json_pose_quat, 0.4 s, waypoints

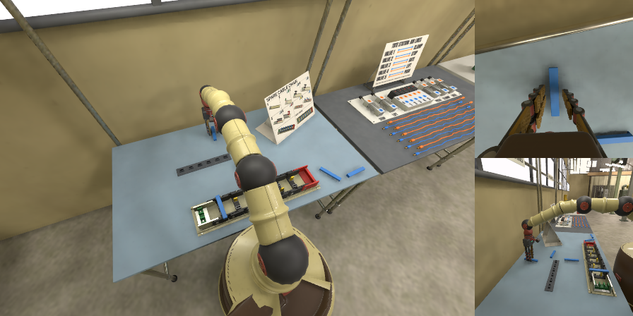R 821 -232 853, -1 0 -100, -40 -92 1, 38. Base. Camera 42 145 1732, 47 -35 -81, -59 -81 0
{"arm": {"position": [0.821, -0.232, 0.853], "rotation": [0.003, 0.979, -0.202, -0.005], "gripper": 0.038}, "base": [0.000, 0.000, 0.000]}

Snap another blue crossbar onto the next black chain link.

{"arm": {"position": [0.820, -0.233, 0.842], "rotation": [0.004, 0.979, -0.202, -0.003]}}
